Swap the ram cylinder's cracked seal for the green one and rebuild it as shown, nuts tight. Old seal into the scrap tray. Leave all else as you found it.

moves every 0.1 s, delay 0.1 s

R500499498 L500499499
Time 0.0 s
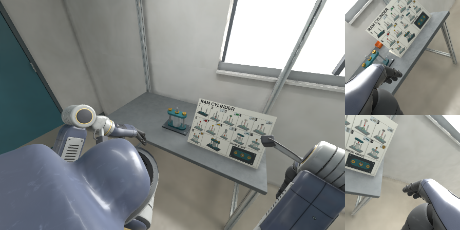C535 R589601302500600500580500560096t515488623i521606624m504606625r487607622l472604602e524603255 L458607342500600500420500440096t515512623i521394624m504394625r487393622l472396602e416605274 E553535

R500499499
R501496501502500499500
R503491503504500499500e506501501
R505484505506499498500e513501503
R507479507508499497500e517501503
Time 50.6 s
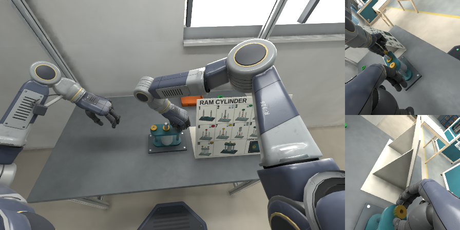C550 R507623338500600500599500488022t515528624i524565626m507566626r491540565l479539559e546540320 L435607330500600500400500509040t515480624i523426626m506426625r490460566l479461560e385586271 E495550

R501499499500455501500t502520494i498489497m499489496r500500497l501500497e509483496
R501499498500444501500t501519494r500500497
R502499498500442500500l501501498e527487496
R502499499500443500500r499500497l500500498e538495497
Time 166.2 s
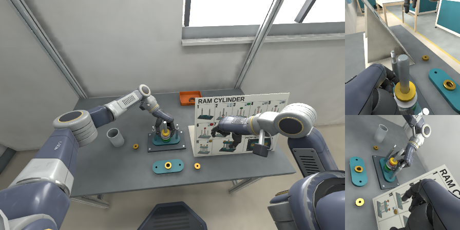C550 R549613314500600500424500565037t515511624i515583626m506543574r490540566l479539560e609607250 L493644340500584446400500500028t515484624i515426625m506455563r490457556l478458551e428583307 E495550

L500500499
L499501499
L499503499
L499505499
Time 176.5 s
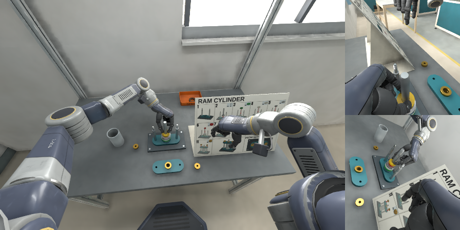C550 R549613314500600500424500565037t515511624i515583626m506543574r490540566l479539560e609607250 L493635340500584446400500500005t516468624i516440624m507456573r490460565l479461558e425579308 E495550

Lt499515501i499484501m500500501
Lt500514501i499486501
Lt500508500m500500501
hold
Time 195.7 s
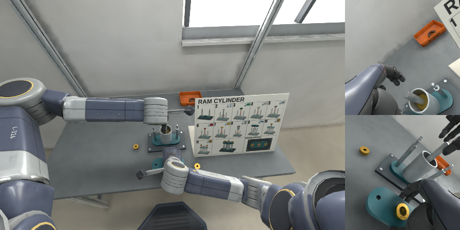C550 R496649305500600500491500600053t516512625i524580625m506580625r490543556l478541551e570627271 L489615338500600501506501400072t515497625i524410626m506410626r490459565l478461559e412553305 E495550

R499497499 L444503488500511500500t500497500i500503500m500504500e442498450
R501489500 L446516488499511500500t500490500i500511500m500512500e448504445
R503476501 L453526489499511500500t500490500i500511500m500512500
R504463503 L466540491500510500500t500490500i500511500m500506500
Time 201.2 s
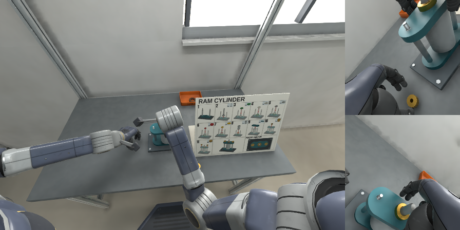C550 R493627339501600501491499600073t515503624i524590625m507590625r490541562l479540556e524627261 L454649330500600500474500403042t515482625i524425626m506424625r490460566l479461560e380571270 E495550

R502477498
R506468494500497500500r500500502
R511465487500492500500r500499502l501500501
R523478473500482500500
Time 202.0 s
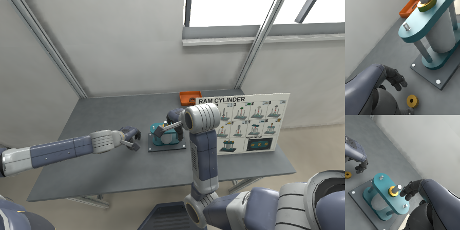C550 R508614321500600502450499586072t515504624i524590625m507590625r490540566l479540559e530629260 L454648330500600500474500403042t515482625i524425626m506424625r490460566l479461560e380571271 E495550

R536531466499467500500t500512500i500488500m500488500
R532543475498469500500t500505500i500494500m500493500
R527550483499472500500t500506499i499497499m500497499r500500499
R523549489499477501500t500501500i500497500m500497500r499500500
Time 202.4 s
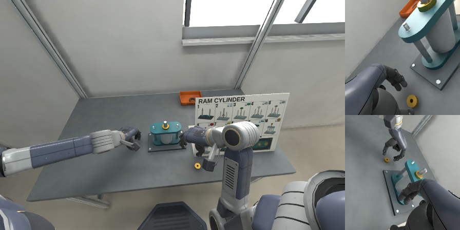C550 R521627309500600501418500557049t515514624i524579626m507578626r490540566l479540559e546633248 L454648331500600500474500403042t515482625i524425626m506424625r490460566l479461560e380571271 E495550

R519544492499481500500t500503500r499500500
R513534494500485500500t501509499i500495500m500495499r500500499l500500499
R509523496500490500500t500502500i500499500m500499500r501500500l500499500
R505511497500495500500
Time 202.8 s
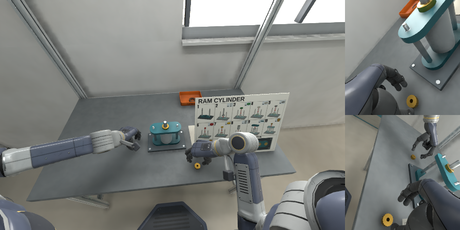C550 R529647305500600500404500528037t516521624i524574625m507574625r490540565l479539559e559632235 L454648331500600500474500403042t515482625i524425626m506424625r490460566l479461560e380571271 E495550

Rr500500501l500500501
hold
hold
hold
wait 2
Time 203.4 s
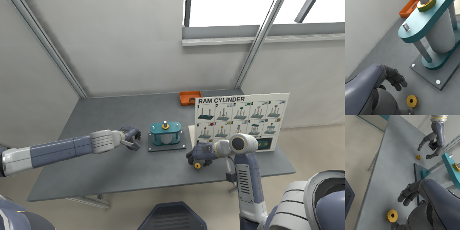C550 R530649305500600500403500526041t515519624i524575625m507575625r490540566l479539560e559632235 L454648331500600500474500403042t515482625i524425626m506424625r490460566l479461560e380571271 E495550

R500500499
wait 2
R501510499 L499510499
R502519499 L499519499
R502520498 L500519499
R501515499 L500515499
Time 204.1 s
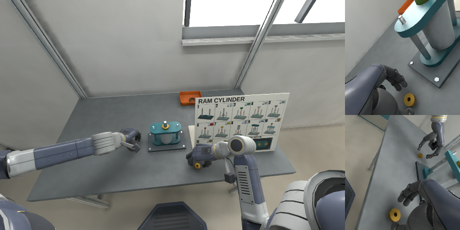C550 R530653305500600500403500526041t515519624i524575625m507575625r490540566l479539560e561631232 L453653331500600500474500403042t515482625i524425626m506424625r490460566l479461560e381574270 E495550

R501508499501500500500 L500508499
L500502499
hold
Rt500504500i500496500m500496500 Lt500495500i500506500m500504500
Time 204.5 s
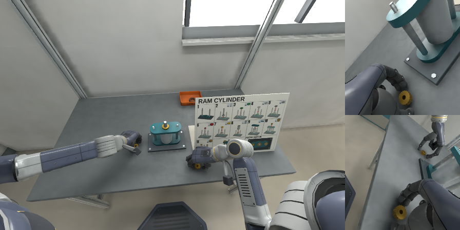C550 R530657305500600500403500526041t515519624i524575625m507575625r490540566l479539560e564631230 L453657331500600500474500403042t515482625i524425626m506424625r490460566l479461560e381578269 E495550

Rt500512500i500488500m500488500 Lt500487500i500514500m500512500
Rt500512500i500488500m500488500 Lt500487500i500513500m500512500
Rt500508500i500495500m500496500 Lt500493500
Rt500503499i499499499m500499499r500500499l500500499 Lt500501500i500502499m500505500
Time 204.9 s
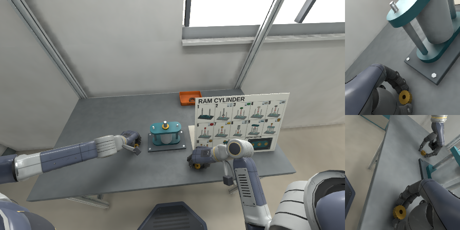C550 R530657305500600500403500526023t515527625i524565626m507565626r490540566l479539560e564631230 L453657331500600500474500403022t515472625i524436626m506435626r490460566l479461560e381578269 E495550

Rt501511496i499496498m499496497r500500497l500500497 Lt501493498i499507498m500503499r500500499l500500499
Rt502516494i499492497m499492496l501500497 Lt502484495i499509497m500505497r500500497l500500497
Rr500500497 Lt502481494i499509497m500505497l501500497
R500499499t501515496i499491498m500491498r500500497l501501498 L500498499r500500497l501499497
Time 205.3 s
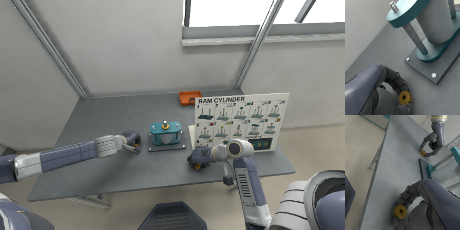C550 R530657305500600500403500526021t516529623i524565625m506565625r490540564l479539557e564631230 L453657331500600500474500403021t515472625i524437626m506437625r490460565l479461559e381578269 E495550

R501492499r500500497l501501498 L501492499t501484495i498510497m500506497r500500497l501499497
R501485499t500515496m500492497r500500497l500500498 L501485499m500507497r500500497
R501481499r500500497l500500498 L501480499t502485496r500500497l500500498e498483504
R500480499 L500479499e499483504
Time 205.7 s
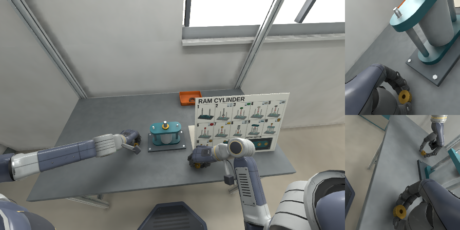C550 R530654305500600500403500526020t516529624i524564625m506564625r490540561l479540555e562631231 L453654330500600500474500403020t515471624i525437626m506436625r490460561l479460555e381576269 E495550

R500487499r500501498l500501498 L500486499r500499497l500500498e499489502
R500495499 Le500496501
hold
Rr499501498l500501499 Lr499499498l500499499
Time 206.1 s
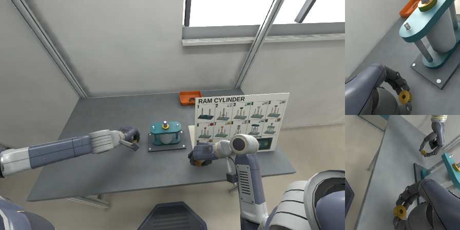C550 R530648305500600500403500526020t516529624i524564625m506564625r490541558l479541552e559632234 L453648330500600500474500403020t515471624i525437626m506436625r490459558l479460553e380571270 E495550

L501500499
hold
Rr500502499 L502494500500495501500m500506498r500498499l500499499
L504485501500487501500
L507473502500478500500e509507515
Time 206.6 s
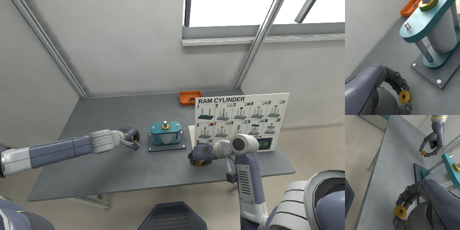C550 R530648305500600500403500526020t516529624i524564625m506564625r490542556l478542551e559632234 L454647331500600500480500402020t515471624i525437626m506436625r490457556l478459551e381572271 E495550

L510463502500469500500t503483495m500507497e517507528
L512456503500462500500t503481494i498511496m500508497e528507541
L514452504500459500500e537504549
L515454504500458501500e546495553
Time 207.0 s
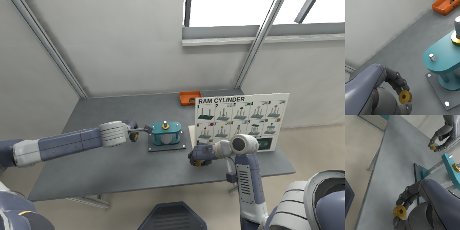C550 R530648305500600500403500526020t516529624i524564625m506564625r490543556l478542551e559632234 L458630332501600500529500404020t515471624i525437626m507436625r490457556l478458551e392575287 E495550

L516461504499457501500e550477552
L519472504500457500500e553463546
Re500501502 L522483504500457501500e553456537
L523491505500457501500e554455528
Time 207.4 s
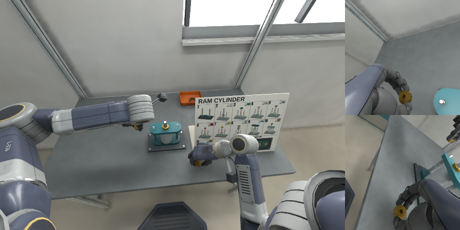C550 R530648305500600500403500526020t516529624i524564625m506564625r490543556l478542551e559632234 L464616334501600500576500434020t515471624i525437625m507436625r490457556l478458551e408566302 E495550

Re500499501 L524497505500457500500e552463520
L523501505500459500500e548475513
Rt499516495 L521502505500462500500e541485508
L516503504500470499500e531491505
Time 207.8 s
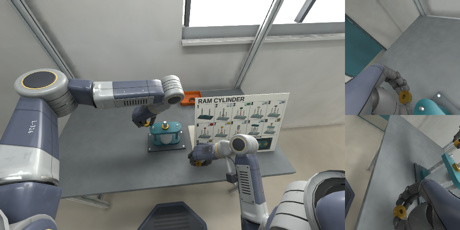C550 R530648304500600500403500526020t515529624i524564625m506564625r490543556l478542551e559632234 L475615337499600500600501500020t515471624i525437625m507436625r490457556l478458551e434549312 E495550

L510508501500481499500e519495502
L504508500500490500500e512497501
hold
R500499499 L500500499
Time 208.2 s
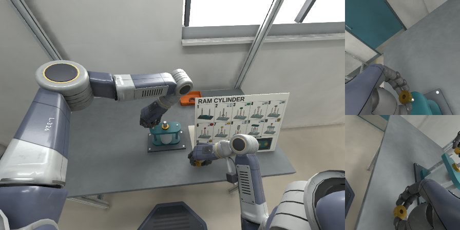C550 R530648304500600500403500526020t514529624i524564625m506565625r490543556l478542551e559632234 L479618338499600500597501526020t515471624i525437625m507436625r490457556l478458551e440548313 E495550

hold
hold
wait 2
Rt502516495i498492497 L499500499
hold
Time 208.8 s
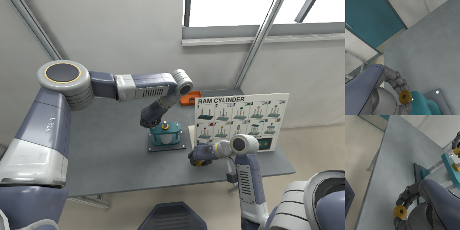C550 R530648304500600500403500526020t514529624i524564625m506565625r490543556l478542551e560632234 L479618338500600500597500526020t515471624i525437625m507436625r490457556l478458551e440548313 E495550

L499499499
hold
Lt504481494i497511497
L499500498
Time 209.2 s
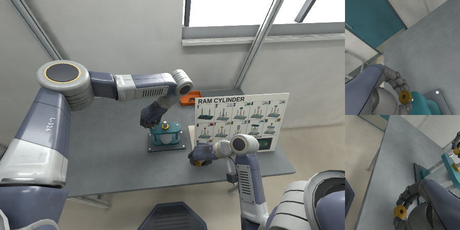C550 R530648304500600500403500526020t515529624i524564625m506564625r490543556l478542551e559632234 L479618338500600500597500526020t515471624i525437625m507437625r490457556l478458551e440548313 E495550

L499504498
L499508498e502499500
L499509499e504497500
L499508499e504497500
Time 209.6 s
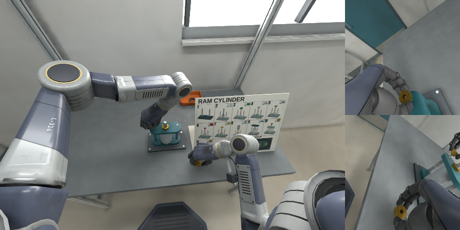C550 R530648305500600500403500526020t515529624i524564625m506564625r490543556l478542551e560632234 L479621338500600500597500526020t517471624i524436626m507437625r490457556l478458551e440548313 E495550

L499505499t501482494i498513496m499507497e502500500
hold
L499500499500500499500
hold
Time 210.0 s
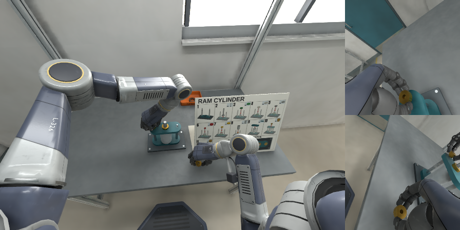C550 R530648305500600500403500526020t515529624i524564625m506564625r490543556l478542551e559632234 L479622338500600500597500526020t517471624i524437626m506437625r490457556l478458551e441548313 E495550

L499500499500504500500e500495499
L500500499501523500500t500481494i498512496m500506498e502481497
L500500499501544500500e495474494
L499500499500553500500
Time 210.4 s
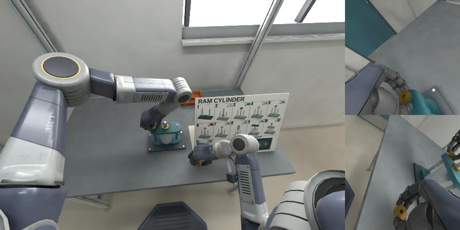C550 R530648305500600500403500526020t515529624i524564625m506564625r490543556l478542551e559632234 L478623338500600501600500492019t516471624i524437626m506437625r490457556l478458551e440541312 E495550

L499500499499554500500
L499500499500554500500
L499500499500555500500e465485487
L499500498500555500500
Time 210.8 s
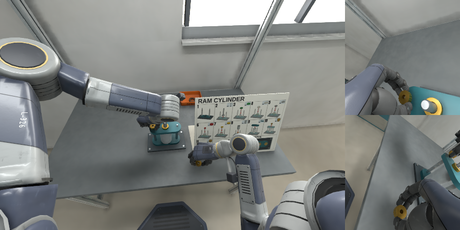C550 R530648305500600500403500526020t515529624i524564625m506564625r490543556l478542551e559632234 L478623338500600500569500427019t516471624i524437626m506437625r490457556l478458551e431536309 E495550

L499500498500555500500e448500479
L499500498500555499500
L499500498500553499500
L499500498500544500500e462507476
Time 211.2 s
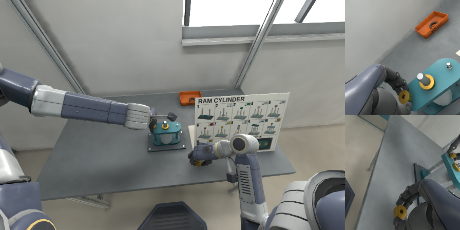C550 R530648304500600500403500526020t515529624i524564625m506564625r490543556l478542551e560632234 L479622338500600500492500400019t516471624i524437626m506437625r490457556l478458551e411533300 E495550

L500500498500535500500t500482495e469516482
L499500498499531499500e478510485
L499500499499529499500e485508489
L499500499500526499500e490509493
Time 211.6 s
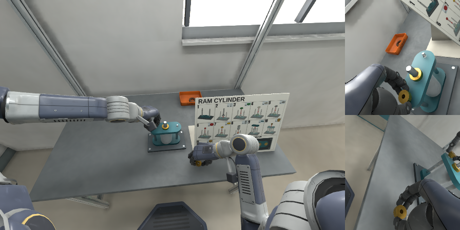C550 R530648304500600500403500526020t515529624i524564625m506564625r490543556l478542551e560632234 L479623337499600500437499423019t515470624i524436626m506436625r490457556l478458551e396537290 E495550

L499500499500525499500e489518495
L499500500500525500500e486536496
L500500500499526500500e486554497
L500500500499532500500e494564500
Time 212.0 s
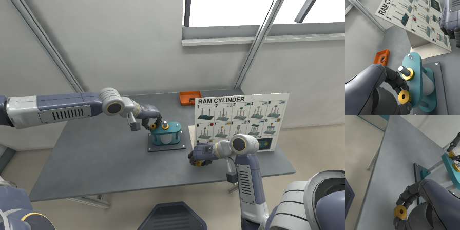C550 R530648305500600500403500526020t515529624i524564625m506564625r490543556l478542551e560632234 L479623338499600501415500448019t515470624i524436626m506436625r490457556l478458551e392545289 E495550

Re499500502 L500500500500537500500e504564504
L499500499500542500500
L499500499500548500500
L500500499500553501500
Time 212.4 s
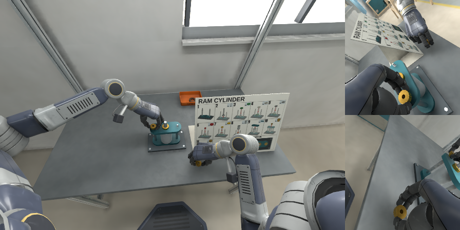C550 R530648305500600500403500526020t515529624i524564625m506564625r490543556l478542551e560632234 L479623338500600500400500504019t514470624i524436626m506436625r490457556l478458551e393569290 E495550

L500500499501555501500e542497534
L500500499500549500500t501490497i499508498m500505498
L500500499500531500500t500498500i500501500m500501500
L500500499500515501500t500501500i500499500m500499500
